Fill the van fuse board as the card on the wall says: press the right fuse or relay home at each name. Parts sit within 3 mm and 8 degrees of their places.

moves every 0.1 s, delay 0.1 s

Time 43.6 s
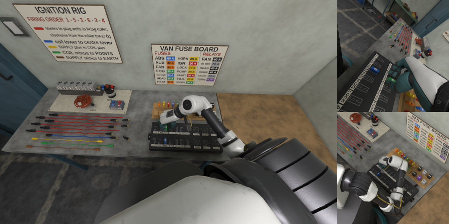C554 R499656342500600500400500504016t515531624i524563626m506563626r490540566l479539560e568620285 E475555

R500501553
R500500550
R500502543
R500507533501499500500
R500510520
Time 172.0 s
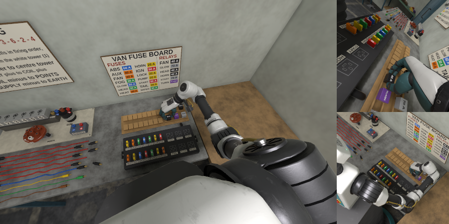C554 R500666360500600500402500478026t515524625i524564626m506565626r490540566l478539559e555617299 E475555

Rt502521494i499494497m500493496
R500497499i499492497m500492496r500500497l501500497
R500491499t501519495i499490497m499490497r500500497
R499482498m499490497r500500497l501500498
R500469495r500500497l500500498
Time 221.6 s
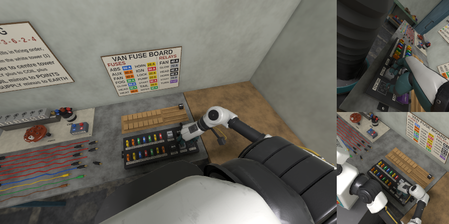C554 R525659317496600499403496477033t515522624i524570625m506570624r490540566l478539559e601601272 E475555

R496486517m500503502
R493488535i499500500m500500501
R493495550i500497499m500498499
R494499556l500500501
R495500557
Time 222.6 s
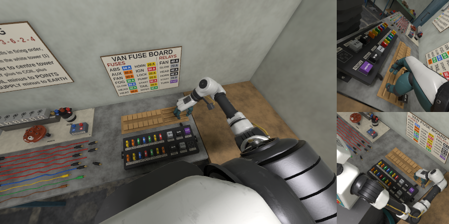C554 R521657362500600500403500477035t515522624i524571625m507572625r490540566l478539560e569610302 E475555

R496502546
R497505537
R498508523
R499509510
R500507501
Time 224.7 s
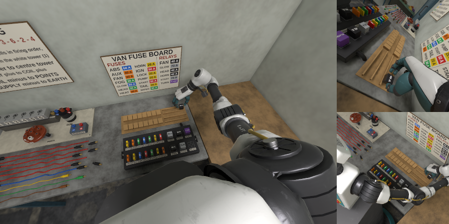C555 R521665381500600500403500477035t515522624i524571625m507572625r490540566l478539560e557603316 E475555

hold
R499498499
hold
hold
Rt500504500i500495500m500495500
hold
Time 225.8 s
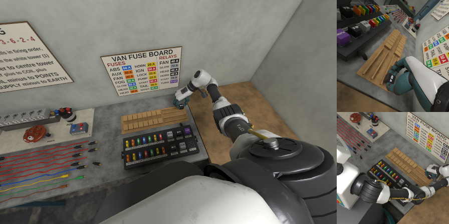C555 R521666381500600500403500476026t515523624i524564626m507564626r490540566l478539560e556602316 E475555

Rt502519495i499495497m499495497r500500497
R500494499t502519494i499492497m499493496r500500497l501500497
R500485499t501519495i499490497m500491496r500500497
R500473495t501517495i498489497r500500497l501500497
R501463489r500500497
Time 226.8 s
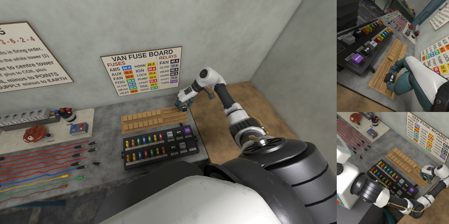C554 R524651361500600501403500476023t515527624i523565625m507565625r491541558l479540553e576608299 E475555

R508499443500500501500
R508499443t501518495r499501499l500501499
R508499442
R508499444499499501500
R507499447
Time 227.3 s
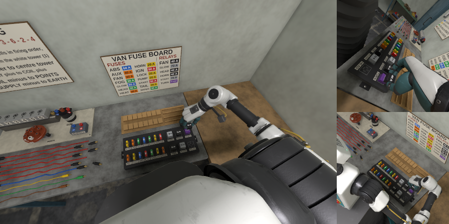C554 R529651332499600501403500476023t515527624i523565625m507565625r490542556l478541551e600598281 E475555

R506504455
R504511468
R502515481
R500514493
R499509499
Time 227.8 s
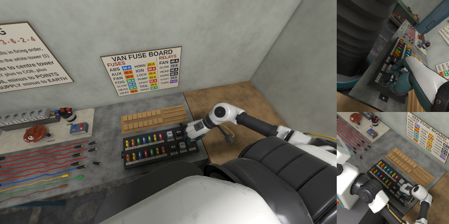C554 R531657317499600500403499476023t515527624i523564625m507565625r490542556l478541551e608590274 E475555

R498504501
hold
hold
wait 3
R498499501
hold
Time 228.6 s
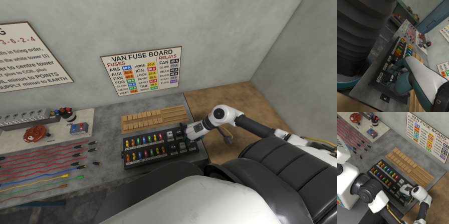C554 R531658317499600500403499476023t515527624i523564625m507565625r490542556l478541551e606592274 E475555

hold
hold
R498501501
R498503501501501500500
R498503500
R499503500
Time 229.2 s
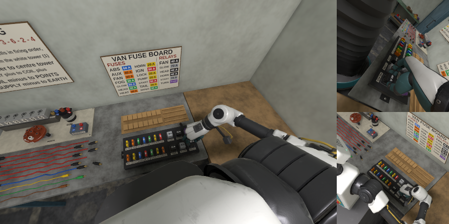C554 R530659318499600501403499476023t515527624i523564625m507565625r490542556l478541551e606593273 E475555

R499504500
R499504500
R499504500
R499505500
hold
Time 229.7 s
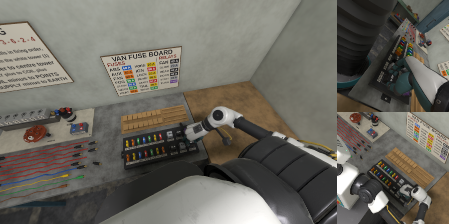C554 R530661318499600501403499476023t515527624i523564625m507565625r490542556l478541551e605595272 E475555

R499503501
hold
hold
hold
R499505501
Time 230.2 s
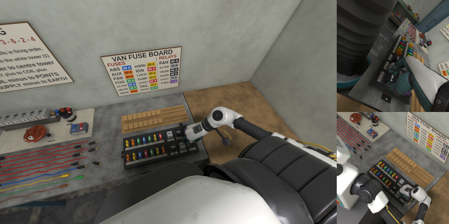C554 R530661318499600501403499476023t515527624i523564625m507565625r490542556l478541551e605595272 E475555

R500507501
hold
R500506500
hold
hold
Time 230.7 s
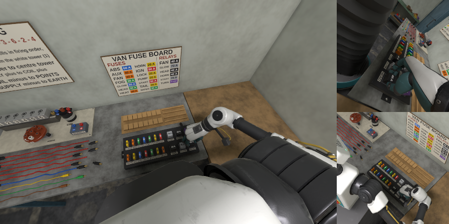C554 R530662318498600501403499476023t515527624i523564625m507564624r490542556l478541551e604596272 E475555

R499502500t501514497i500493499m499494499r500501500
R498500500t500505499i500498499m500498499
R498500500t500499500i500501500m500501500r500499500
Rt500497500i499503500m500503500r500499500
Rt500497500i500503500m500503500
R499498500m500503500
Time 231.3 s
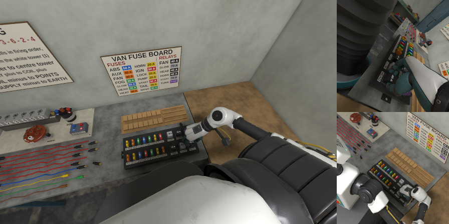C554 R530662318499600501403499476028t515523624i523567625m506566624r490542556l478541551e604596271 E475555

R499490500
R500483501499501499500t500501500i500501500m500503500
R509485503i500503500m500503500r500499502l501498502
R518491504t500500501r500499506l500498505
R516499504500500499500t500499500l500500504
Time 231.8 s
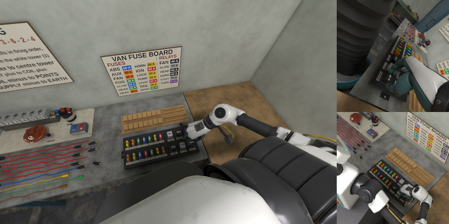C554 R534656318499600500403499477032t515523624i524570625m506571625r490540559l478539553e610586276 E475555

R509503502l500500503
R502506501m500500501r500500502
R500507501r500500502l500500502
R500508501r500500502
R502512501i500502501r500500502l501500502
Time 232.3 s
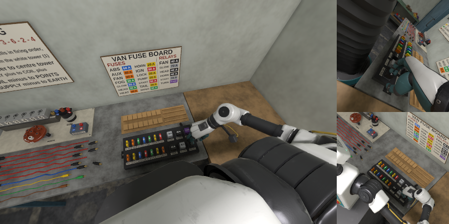C554 R536658319499600500403499477031t515522624i524568624m506569624r490540564l478540557e610586276 E475555

R503515502i500504501m500503501r500500502
R503516503i500506502m500505502
R503513502i500505502l500500501
Ri500506502m500505502
Ri500507503m500505503
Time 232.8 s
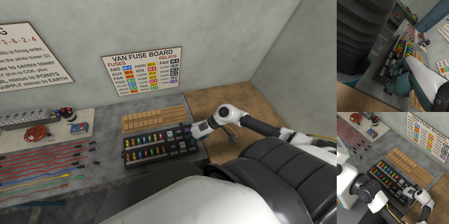C554 R537660320497600499403497477031t515522624i524568624m506569624r490540566l479539559e609588275 E475555

Ri500507503m500506503
Ri500508503
R502505502i500509503m500507503
R499491501
R487480505
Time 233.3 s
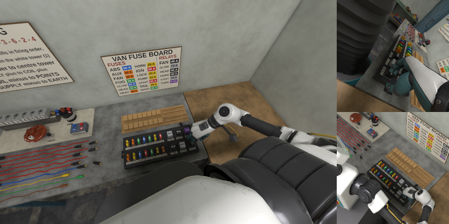C554 R537658320499600500403499477037t515522624i524575627m506574627r490540566l478539559e610585276 E475555

R471473512i500500499m500500499
R460474520i500495498m500497498
R454478525m500496498
R452481527i500497499
R452483528
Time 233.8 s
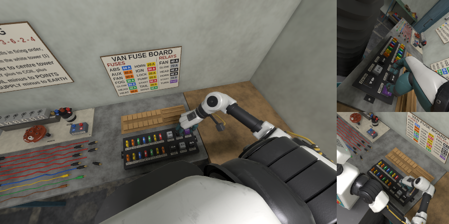C554 R518647329500600500403500477035t515522624i524572625m506572625r490540566l478539559e593605282 E475555

R454484527
R456484526
R462486522
R468488518
R477491513
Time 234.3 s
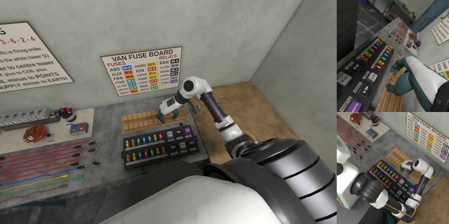C554 R499641341500600500403500477034t515522624i524571625m506572625r490540566l478539559e568617291 E475555

R484493508
R491496504
R496497501
hold
hold
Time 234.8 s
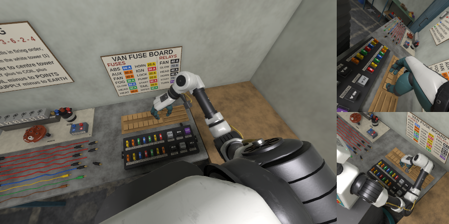C554 R494638344500600500403500477034t515522624i524571625m506572625r490540566l478539559e558618296 E475555

hold
hold
hold
hold
R500499498
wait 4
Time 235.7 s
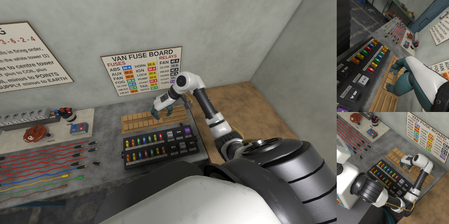C554 R494638344500600500403500477034t515522624i524571625m506572625r490540566l478539559e559618296 E475555

hold
hold
hold
hold
hold
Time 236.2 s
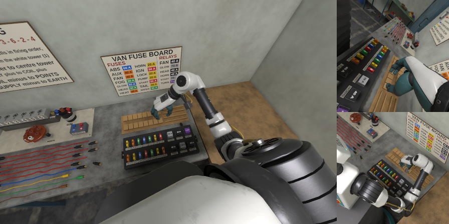C554 R494638344500600500403500477034t515522624i524571625m506572625r490540566l478539559e559618296 E475555

done
